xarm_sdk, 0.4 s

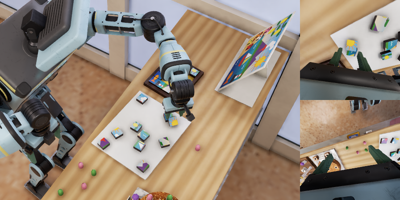R 357 -244 223, 0 0 -100, 0 100 0, 110. L 596 225 69, -12 8 -99, -64 -77 2, 47. Base. Camera 1023 -700 1579, -29 50 -81, 82 57 5
right.set_servo_cartesian([356.9, -243.9, 223.5, -180.0, 0.0, -180.0])
right.set_gripper_position(850)
left.set_servo_cartesian([595.7, 225.3, 68.6, 179.1, 8.2, -40.0])
left.set_gripper_position(362)
base.move(0.0, 0.0, 0.0)

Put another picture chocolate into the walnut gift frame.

right.set_servo_cartesian([356.9, -243.7, 223.5, -180.0, 0.0, -180.0])
left.set_servo_cartesian([604.3, 215.0, 67.5, 179.7, 10.1, -35.9])
base.move(0.0, 0.1, 0.0)
